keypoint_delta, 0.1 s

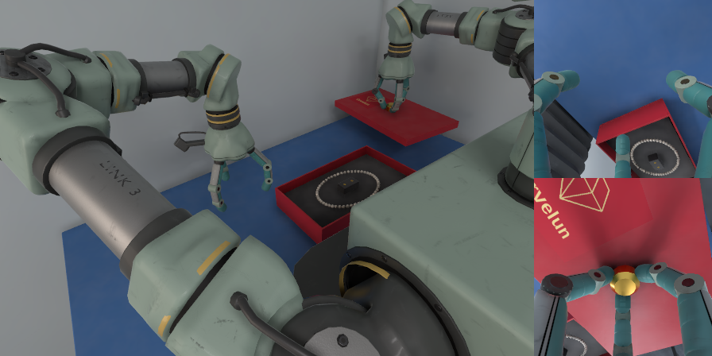R 337 422 900, 0 100 0, 86 0 -51, 25, tips 0 -19 146, 20 12 146, -17 10 146. L -99 400 522, 1 100 -1, -53 1 84, 100, tips 0 58 147, 50 -29 147, -50 -29 147. Base. Camera 539, -5 59 81, 100 9 0

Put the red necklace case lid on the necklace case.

R470484451517500496481499499t500521489i474484483m525485483 L500500500498500504503500497t500500500i501500500m500500500 B500500500
